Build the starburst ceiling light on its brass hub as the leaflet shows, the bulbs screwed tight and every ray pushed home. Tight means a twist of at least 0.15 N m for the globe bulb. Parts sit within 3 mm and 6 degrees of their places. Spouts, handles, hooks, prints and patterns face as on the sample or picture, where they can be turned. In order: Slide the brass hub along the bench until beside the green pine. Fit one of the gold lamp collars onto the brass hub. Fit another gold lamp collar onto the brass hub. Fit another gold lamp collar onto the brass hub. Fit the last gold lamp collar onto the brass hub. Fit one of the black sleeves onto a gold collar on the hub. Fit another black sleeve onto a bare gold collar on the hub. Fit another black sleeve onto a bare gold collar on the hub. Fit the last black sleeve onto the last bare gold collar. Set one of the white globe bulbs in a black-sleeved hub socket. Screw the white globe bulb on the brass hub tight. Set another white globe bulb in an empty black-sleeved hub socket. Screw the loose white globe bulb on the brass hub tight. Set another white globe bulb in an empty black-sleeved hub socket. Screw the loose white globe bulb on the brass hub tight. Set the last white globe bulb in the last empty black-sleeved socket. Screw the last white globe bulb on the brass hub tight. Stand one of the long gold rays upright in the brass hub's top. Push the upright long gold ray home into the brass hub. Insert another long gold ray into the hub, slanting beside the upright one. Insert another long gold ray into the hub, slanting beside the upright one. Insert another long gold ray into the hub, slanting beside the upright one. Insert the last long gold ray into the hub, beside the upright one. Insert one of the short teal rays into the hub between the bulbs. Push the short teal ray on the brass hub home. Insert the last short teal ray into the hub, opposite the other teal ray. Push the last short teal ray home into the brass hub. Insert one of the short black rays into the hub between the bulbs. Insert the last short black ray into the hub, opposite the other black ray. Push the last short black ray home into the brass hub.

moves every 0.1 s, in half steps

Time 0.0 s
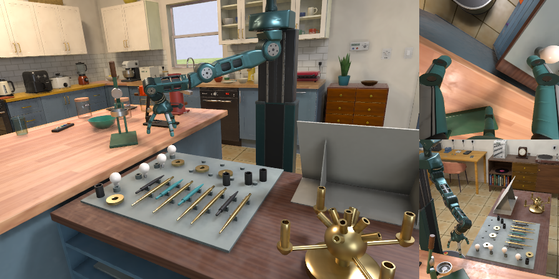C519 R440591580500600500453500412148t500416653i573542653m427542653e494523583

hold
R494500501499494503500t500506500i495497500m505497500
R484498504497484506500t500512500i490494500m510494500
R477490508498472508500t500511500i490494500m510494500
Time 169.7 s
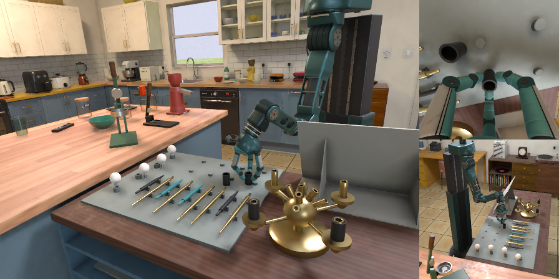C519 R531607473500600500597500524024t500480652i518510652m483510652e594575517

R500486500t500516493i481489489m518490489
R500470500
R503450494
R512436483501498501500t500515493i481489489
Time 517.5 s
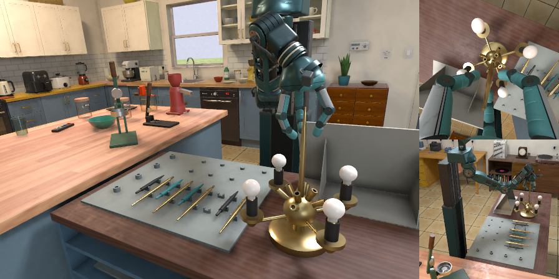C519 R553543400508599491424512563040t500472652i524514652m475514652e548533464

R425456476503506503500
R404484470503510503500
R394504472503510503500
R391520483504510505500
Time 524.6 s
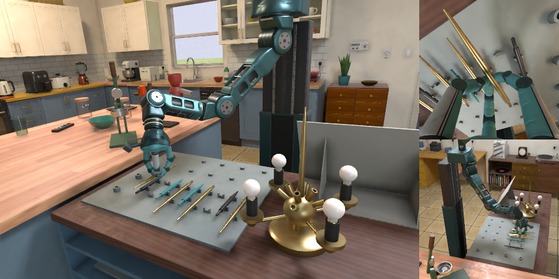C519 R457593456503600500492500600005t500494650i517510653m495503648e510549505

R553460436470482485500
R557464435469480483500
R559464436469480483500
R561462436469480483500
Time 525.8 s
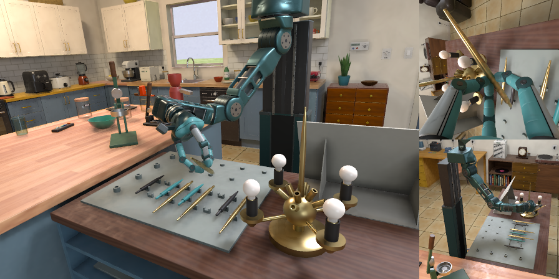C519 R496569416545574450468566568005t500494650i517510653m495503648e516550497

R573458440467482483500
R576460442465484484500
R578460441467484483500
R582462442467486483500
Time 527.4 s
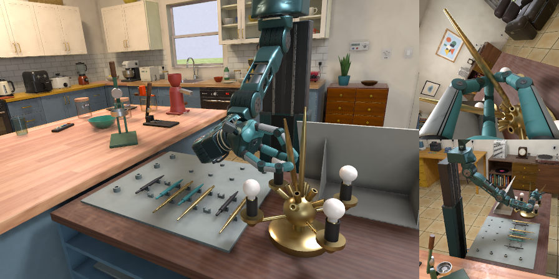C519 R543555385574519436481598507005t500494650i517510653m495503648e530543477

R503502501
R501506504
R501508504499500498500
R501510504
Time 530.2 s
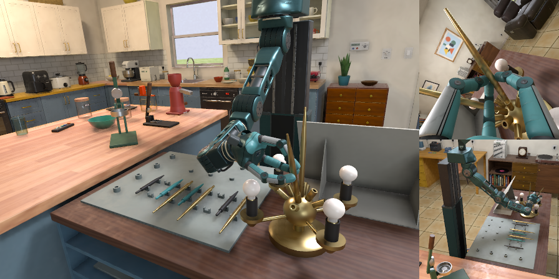C519 R545563389574518435481598506011t500489650i518510653m492504648e532547480

R499502498t500482504i503502500m483510505
Rt500489502i503502500m485509504
Rt500498500m495503501
R498500501i501500500m501500500
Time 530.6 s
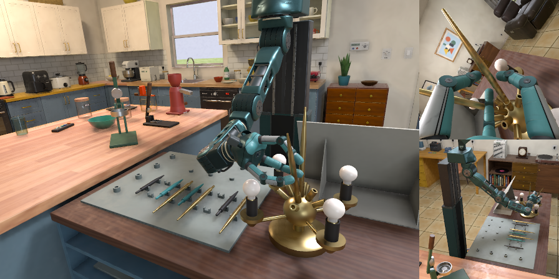C519 R545564389574518435481598506034t500475652i521512653m477513653e531546479

R489498510
R479494519
R467490534501498504500i499500500
R461486547505492509500
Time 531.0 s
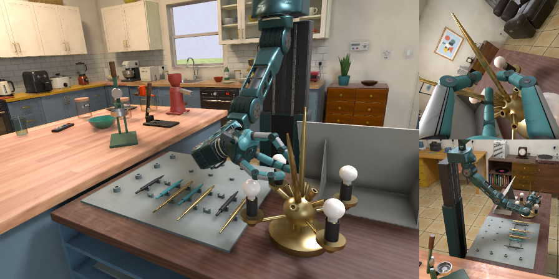C519 R540562394574520436479598507032t500476652i521512653m479512653e530549483

R466486557511484522500
R475490559520480536500
R475494546526482542500
R467500534531488544500
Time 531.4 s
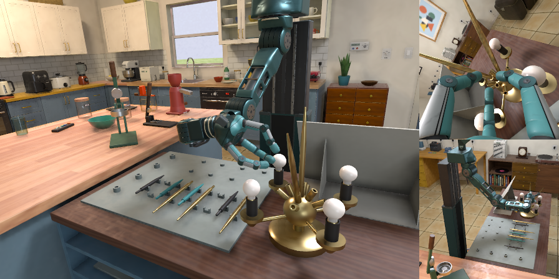C519 R535561404574544449458589515032t500476652i521512653m479512653e527551487

R456516525532494546500
R450534521530496547500
R456550512530498547500
R466566505530502547500
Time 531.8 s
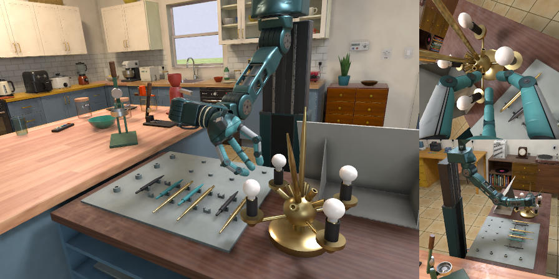C519 R524571409551579466428561533032t500476652i521512653m479512653e523546485

R481582500530502547500
R487588500530500547500
R477584507533500548500
R459576516532500546500
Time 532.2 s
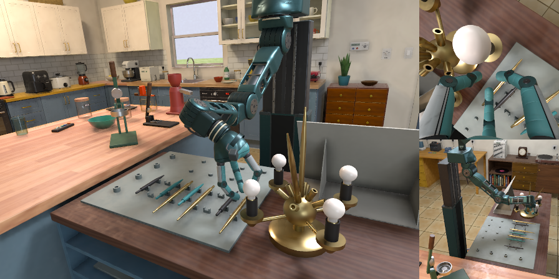C519 R518589411521597487413525544032t500476652i521512653m479512653e527545481

R447568517527504537500
R447560513520506529500
R465552507511506520500
R484542501505504509500
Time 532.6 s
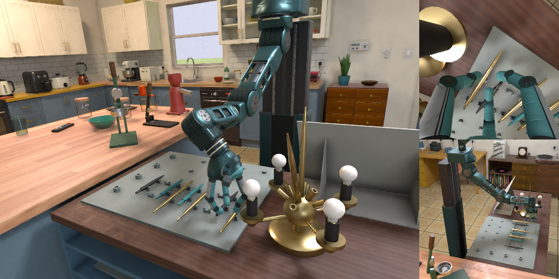C519 R509601413503600499413503548032t500476652i521512653m479512653e528542478

R496526499501502504500
hold
hold
hold
R500508500
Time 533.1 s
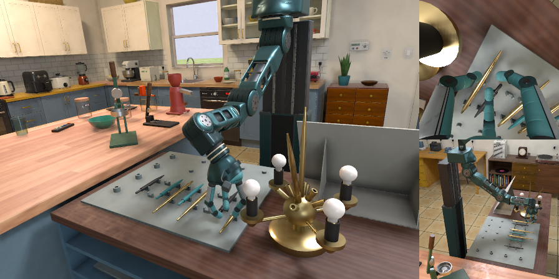C519 R508603413502600499413502549032t500476652i521512653m479512653e528541477

R502516499
R502522499
R502524499
R500522500
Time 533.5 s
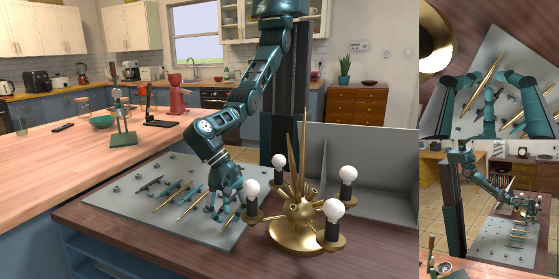C519 R508608413502600499413502549032t500476652i521512653m479512653e528541477

R500516500
R500508500
hold
hold
Rt500502500i497499500m502499500
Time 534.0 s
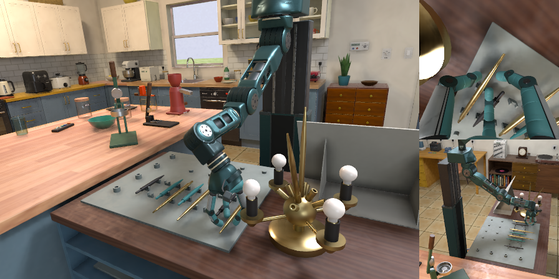C519 R508610413502600499413502549031t500476652i521512653m479512653e528540477

Rt500505500i496497500m504497500
Ri495497500
R498500501t500505500i495497500m505497500
Rt500505500i495497500m505497500
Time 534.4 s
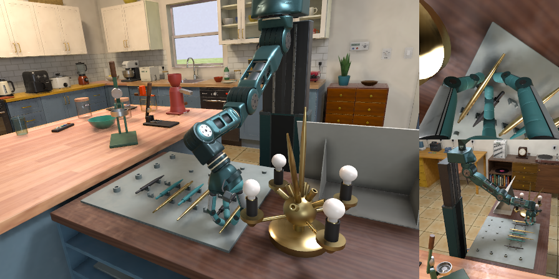C519 R508610413502600499413502549019t500482652i515509653m484509653e527540477

Rt500505500i495497500m505497500
Rt500499500i495497500m505497500
R498500501i497498499m506497499
Ri500500499m506496499
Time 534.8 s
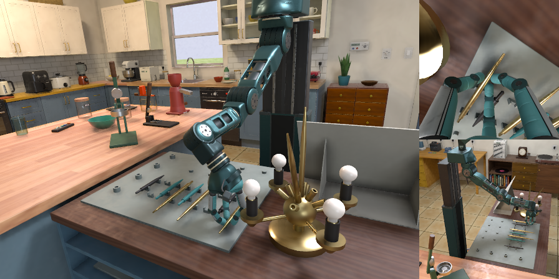C519 R508610413502600499413502549013t500481653i511506653m489506653e527540477

R500500500500498500500m506497499
R500500500m506497499
R500498500
R500490500t500514494i484491491m517490489
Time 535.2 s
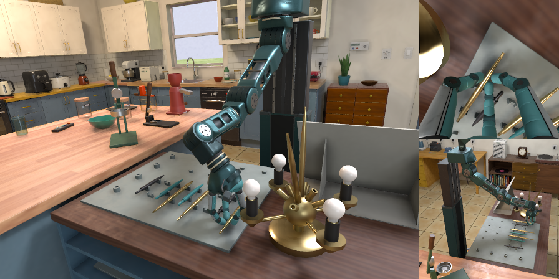C519 R508610413502600499412502548011t500480653i511507652m492504653e527539476

R500478500500502500500t500527485i470483477m530483474
R500470500t500534477i465480466m537479460
R501468502i469482469m536479461
R501480502t500533478m536479462
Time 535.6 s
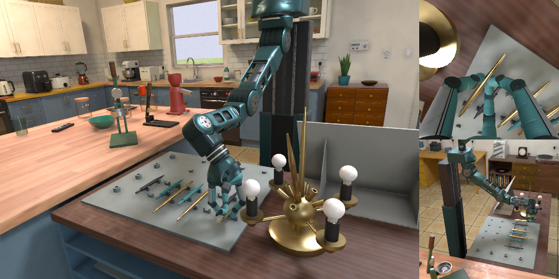C519 R508604413502600499413502549003t500482652i504502648m494503652e528541478

hold
R500498500
hold
R502496499
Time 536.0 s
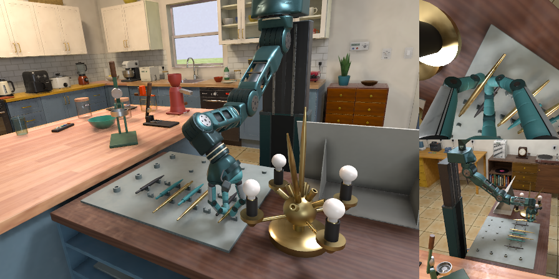C519 R508603413502600499413502549003t500483652i504502648m494503652e528542478

R502478499
R506456498497498503500
R513438496487494513500
R522430495481490519500
